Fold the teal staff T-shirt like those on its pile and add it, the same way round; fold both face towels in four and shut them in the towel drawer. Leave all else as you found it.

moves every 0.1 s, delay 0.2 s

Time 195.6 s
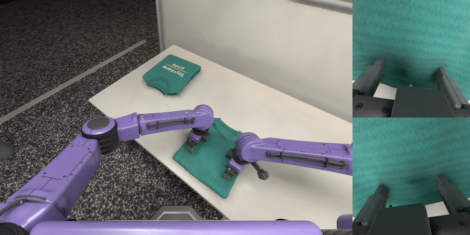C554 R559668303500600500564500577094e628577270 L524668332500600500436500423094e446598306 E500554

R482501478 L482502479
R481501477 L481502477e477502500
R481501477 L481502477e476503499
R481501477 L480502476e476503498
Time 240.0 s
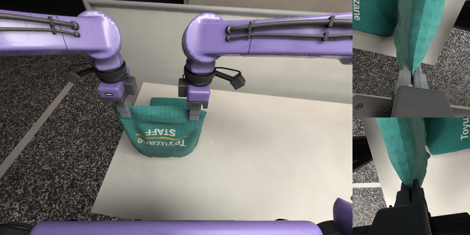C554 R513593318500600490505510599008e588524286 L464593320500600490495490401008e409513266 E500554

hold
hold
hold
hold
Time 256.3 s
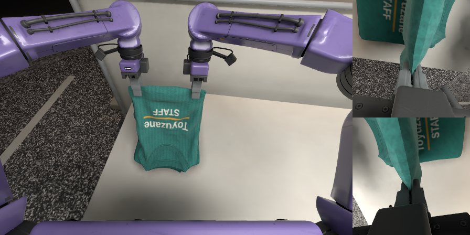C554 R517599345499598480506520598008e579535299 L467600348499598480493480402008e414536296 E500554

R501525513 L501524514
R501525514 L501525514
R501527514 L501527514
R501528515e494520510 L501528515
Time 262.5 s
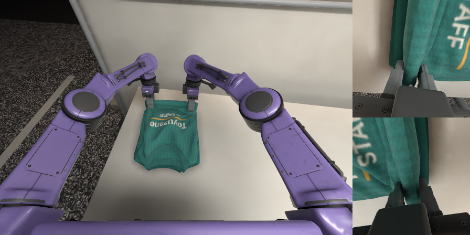C554 R519650375499599483506517598044e554575310 L469650378499599483494483402043e442576310 E500554

R500498512506500500500 L501498512506500499500
R500498511506500500500 L500498512506500499500
R501498511506500500500 L500498512506500499500
R501497511506500500500 L501497511506500500500
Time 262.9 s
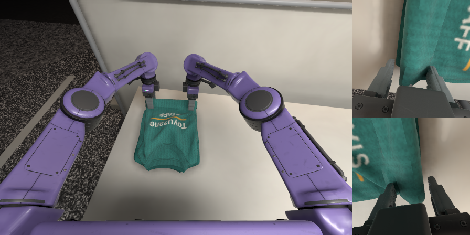C554 R519650378499599490506510599060e554574310 L469650381499599489493489401060e442575310 E500554

R501497511506500500500 L501497512507500500500
R501496512507500499500 L501496512507500500500
R501496512507500499500 L501496512507500499500
R500496512507500499500 L501497512507500499500
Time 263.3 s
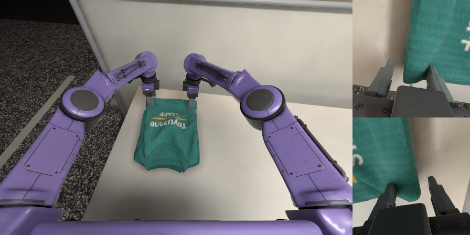C554 R520649382500600497506503600060e554573310 L470649385499600497493497400060e442574310 E500554

R501498513507500500500 L501498513507500499500
R501499514507500500500 L501498514507500500500
R501499516508500500500 L500499516508500500500
R501499516508500499500e499505500 L501499516508500500500e501499500
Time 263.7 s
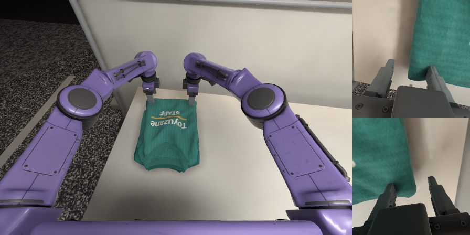C554 R520648385500600503506497600060e555572310 L470648389500600503493503400060e441573310 E500554

R500499514508500499500e502502501 L501500514508500499500e497501501
R500499510507500500500 L501499511507500499500
R500497507505500500500 L500496507
R501493503 L500493503503500500500
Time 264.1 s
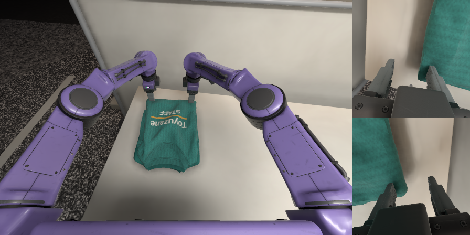C554 R520647390501599511506489599060e554572310 L470647393501599511493511401060e442573310 E500554

R501487501 L500486501
R500481499 L500481499
R500474498 L500474497
R499469496 L500469496
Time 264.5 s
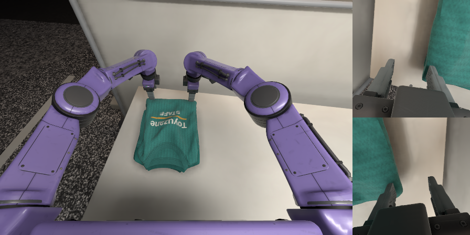C554 R520645391501599515506485599060e556570310 L470645394501599515493515401060e440571310 E500554

R500463494 L499464494
R500462492 L500462493
R500471493 L500471494
hold
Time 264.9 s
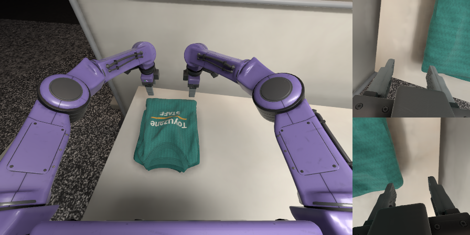C554 R520636390501599515506485599060e558564310 L470636393501599515493515401060e437565310 E500554

L500493498
hold
hold
hold
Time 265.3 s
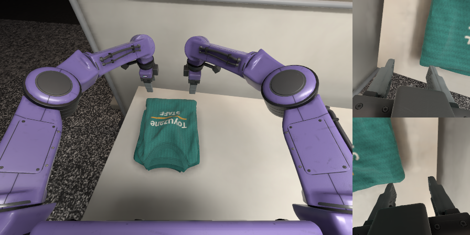C554 R520630389501599515506485599060e561559309 L470630392501599515493515401060e435560309 E500554

hold
hold
R504498492 L494499492499500500500e486495498
R508497483498500500500 L489498484e475488496
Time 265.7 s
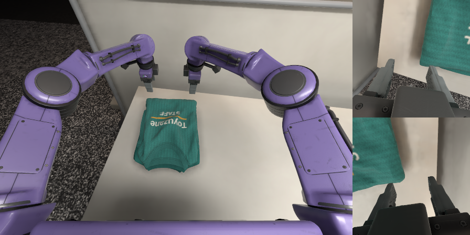C554 R520630389501599515506485599060e561559309 L470630392501599515493515401060e435559309 E500554

R514495472e533478494 L482495474497500500500e464481492
R518493464497500500500 L479493467497500500500e460478488
R521492458496500500500 L475492461496500500500
R523491455495500501500 L472492458495500500500
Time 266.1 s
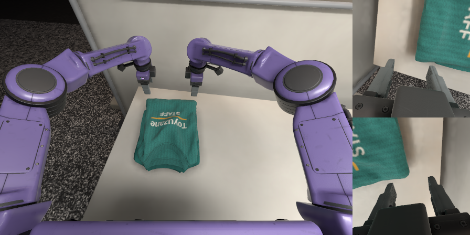C554 R523630384501599513506487599060e565555308 L467630387501599513493513401060e429557308 E500554

R524492452494500501500 L470492455495500500500
R525492450494500500500 L469492453494500500500
R525492449494500500500e540480478 L469492452494500501500
R525491450494500500500e538483477 L469492453494500501500
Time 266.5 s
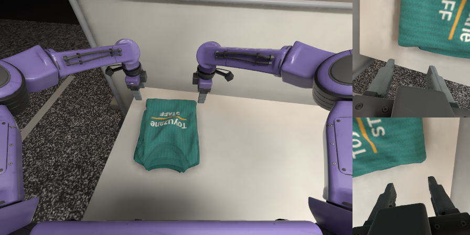C554 R530627368500600509506491599060e581545302 L457627373501600509493509401060e412548301 E500554

R524492453495500500500e536486477 L470492456494500501500
R523492456495500500500 L473493459495500500500
R520494461496500500500 L476494464495500500500e470496476
R516495467496500500500 L479495469
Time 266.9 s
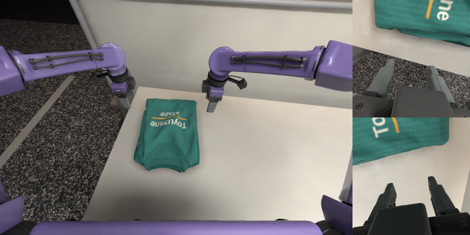C554 R537625355500600504506496600060e590541297 L449625361500600504493504400060e403544295 E500554

R511497477 L486496479
R506498488
hold
hold
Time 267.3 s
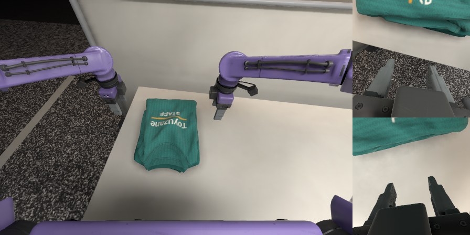C554 R542623346500600501506499600060e598538291 L443623352500600501494501400060e395543288 E500554

L499500500
hold
hold
hold
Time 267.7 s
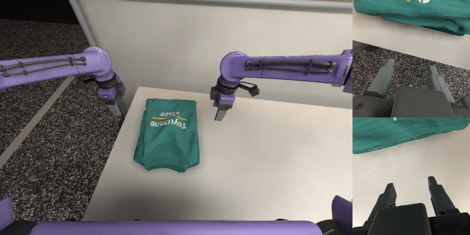C554 R542623345500600500506500600060e599538290 L442623351500600500493500400060e394543287 E500554

hold
L499500500
hold
L499500500
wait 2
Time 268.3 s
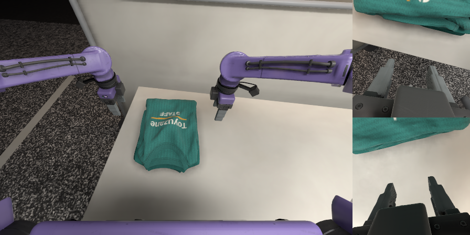C554 R542623345500600500506500600060e599538290 L442623351500600500494500400060e394543287 E500554

R482503503500500500496
R464507506500500500492
R448511508e460504525
R443512509500500500497e456507525
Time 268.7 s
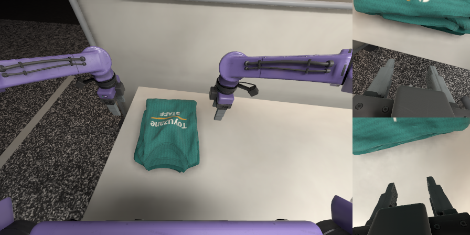C554 R540623345500600500506500600052e598538291 L442623351500600500494500400060e394543287 E500554

R444513508e456510523
R447514508500500501496e456510520
R451514507e459512518
R454514507500500501497e461513515
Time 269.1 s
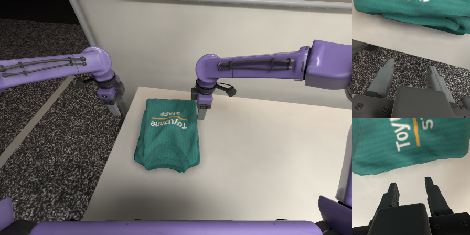C554 R524627348501600500506500600045e585539298 L442623351500600500494500400060e394543287 E500554

R459515506e465514513
R464516506501500500496e468515511
R470516505
R475516504501500500497
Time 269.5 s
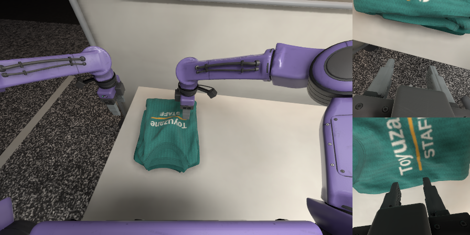C554 R510632350500600499506501600038e573543304 L442623351500600500494500400060e394543287 E500554

R482516503
R487517502
R493518501
R497518500
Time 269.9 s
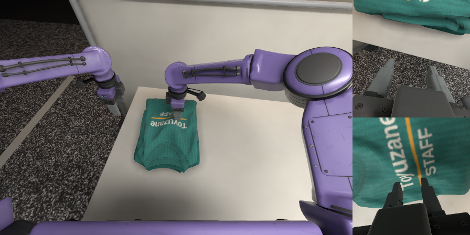C554 R502637351500600500506500600035e564547306 L442623351500600500494500400060e394543287 E500554

R499518500
R500519500
R500520500
R500521500
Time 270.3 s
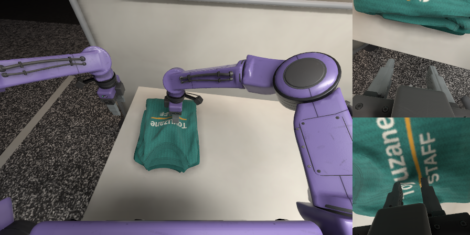C554 R500642351500600500506500600035e562550307 L442623351500600500493500400060e394543287 E500554

R500522500
R500520500
R500515500
hold
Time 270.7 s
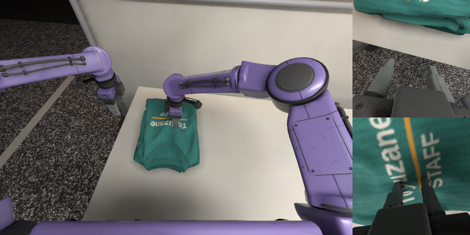C554 R500649352500600500506500600035e561554308 L442623351500600500494500400060e394543287 E500554

hold
hold
hold
hold
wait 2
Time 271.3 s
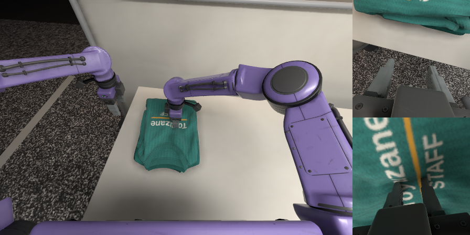C554 R500652352500600500506500600035e560556309 L442623351500600500494500400060e394543287 E500554

hold
R500503500
R500506500
hold
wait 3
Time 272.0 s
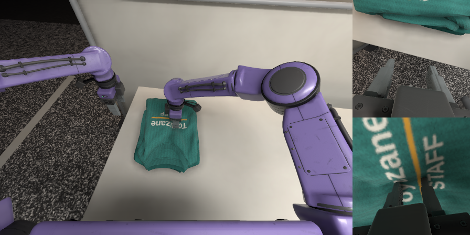C554 R500653352500600500506500600035e560556309 L442623351500600500494500400060e394543287 E500554

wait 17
R501490499e506496499
R502479499500500500503
R504469498
R506466497
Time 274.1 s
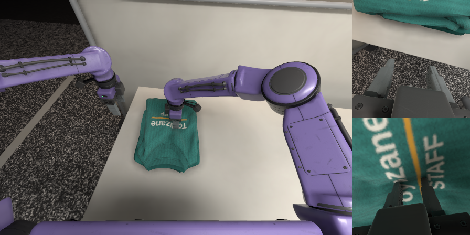C554 R501652351500600500506500600037e560556309 L442623351500600500494500400060e394543287 E500554

R507467496
R509469496500500500505
R511471495
R513474494
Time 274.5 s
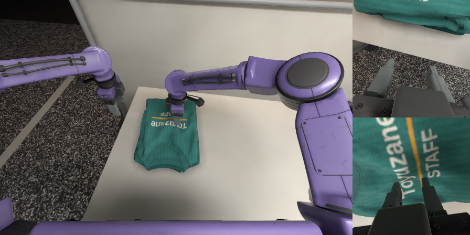C554 R502642351500600501506499600043e563550307 L442623351500600500494500400060e394543287 E500554

R515475494
R518476493499500500505e522486492
R522477492
R526478491499500500503
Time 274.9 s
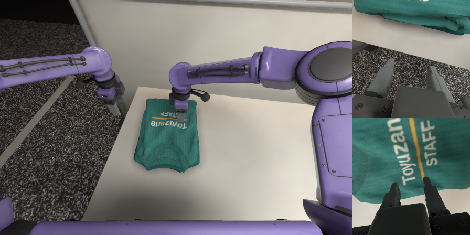C554 R506634349500600501506499600048e568544305 L442623351500600500494500400060e394543287 E500554

R529479490500500500500
R532480489500500500503
R534481488
R537482487500500500503
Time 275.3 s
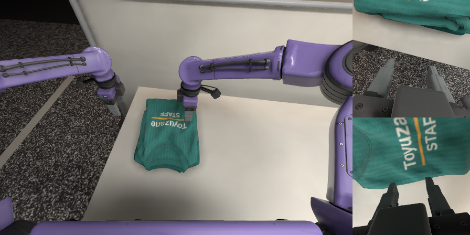C554 R514627346500600500506500600054e576540301 L442623351500600500494500400060e394543287 E500554

R540484486e537491479
R543485485499500500503e539493477
R546487484e541496475
R545489484e539498475
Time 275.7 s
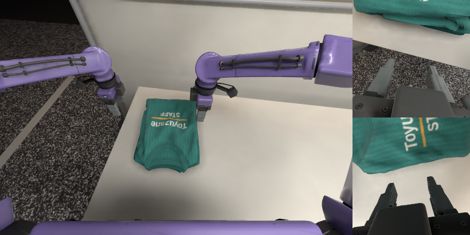C554 R525621342499600501506499600060e586535296 L442623351500600500493500400060e394543287 E500554

R533492488
R519496492500500499500
hold
hold
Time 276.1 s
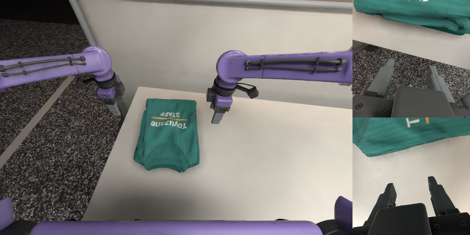C554 R538618338499600500506500600060e598534288 L442623351500600500494500400060e394543287 E500554

hold
hold
hold
B494500500
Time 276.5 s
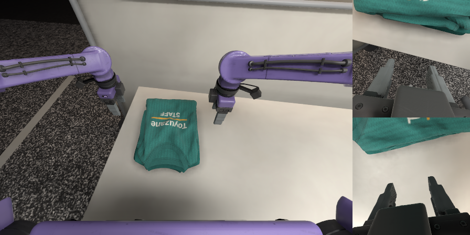C554 R539618337500600500506500600060e600534287 L442623351500600500494500400060e394543287 E500554

B482500500
B468500500
L500497495500500500500 B456500499
B447500499
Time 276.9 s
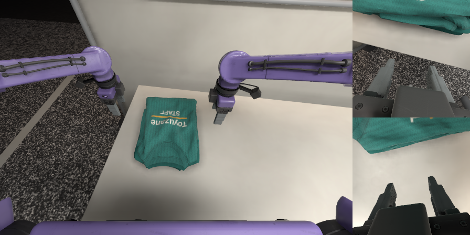C554 R539619337500600499506501600060e600534287 L442624351500600500494500400060e394543286 E500554

B439500498
B434500498
B432500498
B433500499
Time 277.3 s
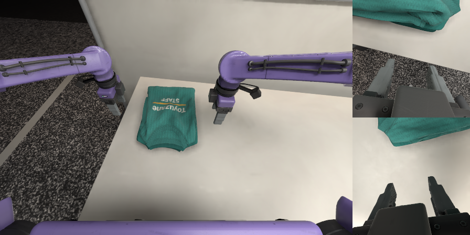C554 R539618337500600500506500600060e600534290 L442623351500600500494500400060e394543290 E500554

B436500499
B443500499
B452500499
B463500499
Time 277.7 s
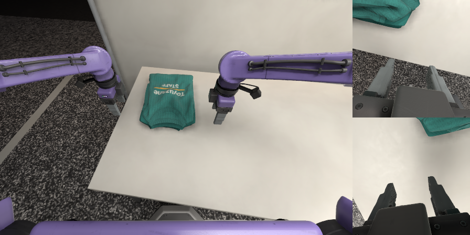C554 R539618338500600500506500600060e600534291 L442623352500600500493500400060e394543291 E500554

B475500499
hold
hold
hold
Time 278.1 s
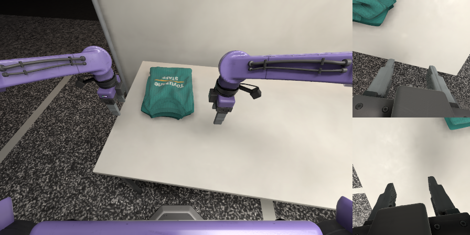C554 R539618338500600501506499600060e600534289 L442623352500600500494500400060e394543289 E500554

hold
hold
hold
R500498499 L500498499
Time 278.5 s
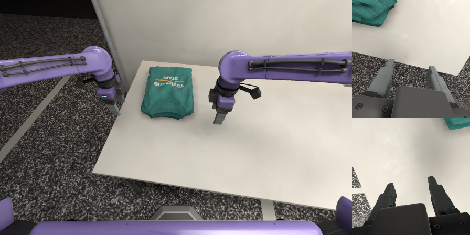C554 R539618337500600500506500600060e600534286 L442623351500600500494500400060e394543286 E500554

R500493501e500493500 L500493501e500493500
R500484501e500484500 L500485501e500484500
R500474500e500475499 L500474500e500475500
R500466499e500470498 L500466499e500470499
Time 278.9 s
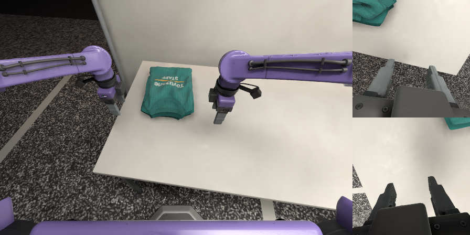C554 R539618337500600500506500600060e600534286 L442623351500600500493500400060e394543286 E500554

R500466499e500469498 L500465499e500469499
R500468500e500470499 L500468500e500470499
R500472500e500471500 L500472500e500471500
R500473500e500472501 L500473500e500472500
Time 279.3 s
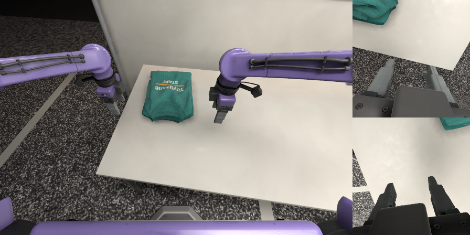C554 R539616338500600500506500600060e600533287 L442621351500600500494500400060e394542287 E500554

R500477500e500474502 L500477500e500474502
Re500481502 Le500481502
hold
R500498500 L500498500
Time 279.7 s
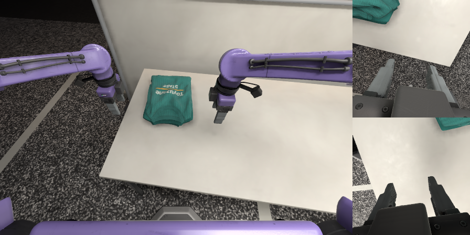C554 R539617338500600500506500600060e600535287 L442622351500600500493500400060e394544287 E500554

hold
hold
hold
R507500497500504500500 L497499495500496500500
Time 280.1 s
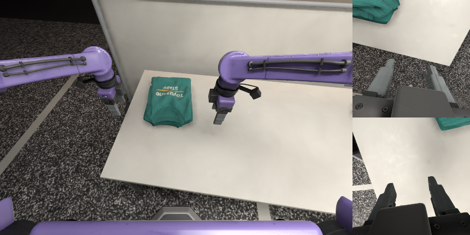C554 R539618337500600500506500600060e600534287 L442623351500600500494500400060e394543287 E500554

R513501495500507500500 L493500492500492500500
R521503493500512500500 L489501487500487500500
R526503491500514500500 L487501484500484500500
R530503490500517500500 L486501482500481500500
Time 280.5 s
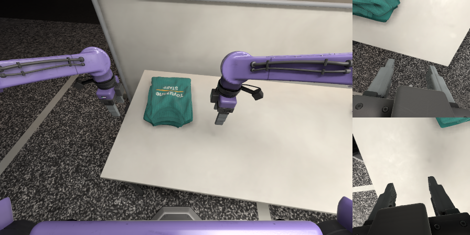C554 R541618337500600500510500599060e601534286 L441623350500600500498500400060e394543286 E500554

R533504488500518500500e523502479 L484501480500479500500
R536505487500520500500e524504477 L482501479500477500500
R538506487500521500500e525506476 L481501477500476500500
R539506486500522500500e524506474 L480501476500475500500
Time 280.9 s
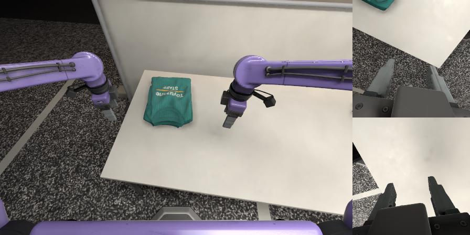C554 R550619334500600500528500596060e606534281 L436623345500600500518500402060e390541281 E500554

R540505486500523500500e523507473 L480501475500475500500
R540505486499523500500e524508471 L479501475499475500500
R541505486499523500500e523510471 L479502475499474500500e482505473
R541505486499522499500e522512470 L479502476499474500500e482507473
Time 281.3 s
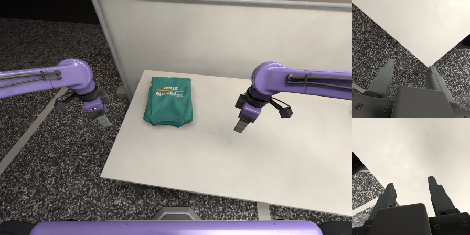C554 R562621330500600501550500587060e614535273 L430624337500600501543500410060e384541274 E500554

R540506486500522499500 L480502476500475500500
R538505487500521499500 L481501477500476501500
R537505487500521499500 L481501477500477501500
R534504488500519500500 L483501479499478500500
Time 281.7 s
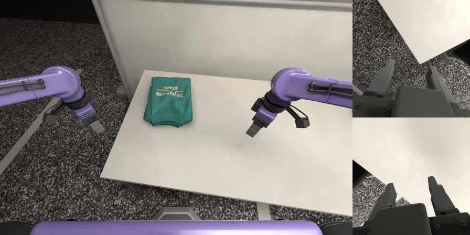C554 R575623325500600500569500572060e622539263 L424624330501600500566500425060e379543265 E500554

R532505489499518500500e514516475 L484501481499480500500e487513476
R527504491499516500500e514520478 L486502483499483500500e486520478
R524504492499513499500e518537480 L488502486500486500500e486525481
R516502495500509499500e515536486 L492501490500490500500e490521487
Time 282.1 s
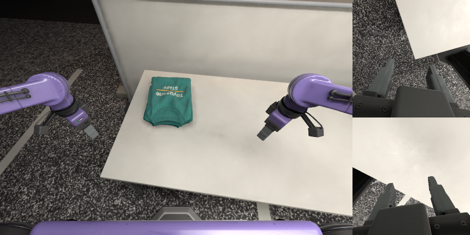C554 R585624322499600500582500557060e627544254 L418624323500600500582500443060e374545257 E500554

Le495511493
L499500498
hold
R500500500
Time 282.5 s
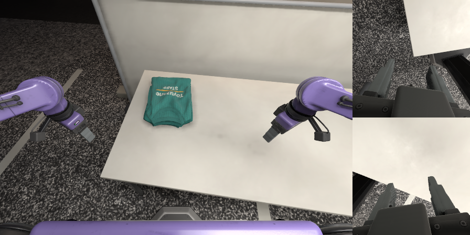C554 R590625320500600500588500548060e632554249 L416625320501600501588500452060e370552252 E500554

hold
hold
B500500497
B500500491
